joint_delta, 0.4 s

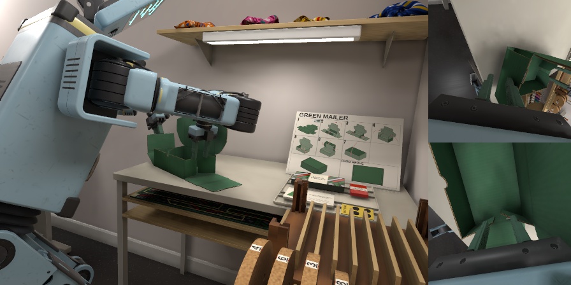R joints 106 29 -83 98 81 -82 -17, 514 -74 84, 4 18 -98, 100 -8 3, 46. L joints 91 48 -58 85 100 -86 25, 553 246 99, -6 -52 -85, -9 -85 52, 28. Torso joints 388. Base. Camera -254 -874 335, 72 68 -17, 69 -72 5

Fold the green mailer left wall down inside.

R491497492488498502495501 L586403428573370431692542
